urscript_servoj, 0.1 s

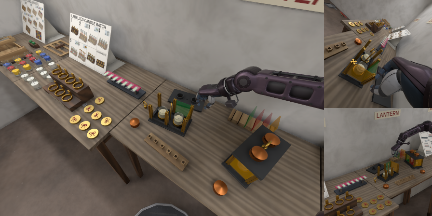R joints 100 51 -115 99 105 -35 -18, 521 -134 155, 2 2 -100, 54 84 2, 8, tips 12 24 104, 13 54 105, 5 37 61, -8 35 53, -18 32 48. Torso joints 673. Base. Head 4 50. Camera 128 3 590, 64 5 -76, 7 -100 0
servoj([1.7397, 0.8894, -1.9994, 1.7361, 1.8247, -0.6097, -0.3109])
rq_move(228)
set_thumb([0.012, 0.024, 0.104])
set_index([0.013, 0.054, 0.105])
set_middle([0.005, 0.037, 0.061])
set_ring([-0.008, 0.035, 0.053])
set_little([-0.018, 0.032, 0.048])
set_torso([0.673])
set_base([0.000, 0.000, 0.0000])
set_head([0.0691, 0.8689])

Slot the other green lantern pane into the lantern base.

servoj([1.7299, 0.9778, -1.9617, 1.6497, 1.9574, -0.7026, -0.5184])
rq_move(230)
set_thumb([0.012, 0.025, 0.104])
set_middle([0.005, 0.037, 0.062])
set_ring([-0.008, 0.035, 0.055])
set_little([-0.017, 0.032, 0.049])
set_base([0.000, 0.000, 0.0001])
